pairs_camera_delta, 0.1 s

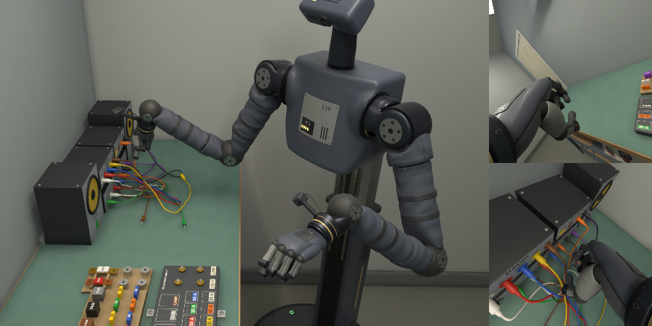R -390 -14 1646, -21 95 22, -28 -27 92, 10, tips 17 30 106, 18 65 108, 7 44 71, -10 40 62, -22 39 55. L 51 241 944, -46 89 7, 61 26 75, 9, tips 18 -30 106, 18 -65 108, 7 -43 74, -10 -40 66, -21 -39 59. Base. Camera 929, 2 -88 -48

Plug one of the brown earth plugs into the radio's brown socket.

R: position x=+12 y=+39 z=-20 rotation rx=+2.4 ry=-16.7 rz=-5.5 thumb thumb_x=+0 thumb_y=+0 thumb_z=+0 index index_x=-1 index_y=+0 index_z=-1 middle middle_x=+0 middle_y=+0 middle_z=+3 ring ring_x=+0 ring_y=-1 ring_z=+3 little little_x=+0 little_y=+0 little_z=+2 | L: position x=-1 y=+1 z=+0 thumb thumb_x=+0 thumb_y=+0 thumb_z=+0 index index_x=+0 index_y=+0 index_z=+0 middle middle_x=+0 middle_y=+0 middle_z=+0 ring ring_x=+0 ring_y=+0 ring_z=-1 little little_x=+0 little_y=+0 little_z=+0 | base forward=+0 left=+0 turn_left=+0.0
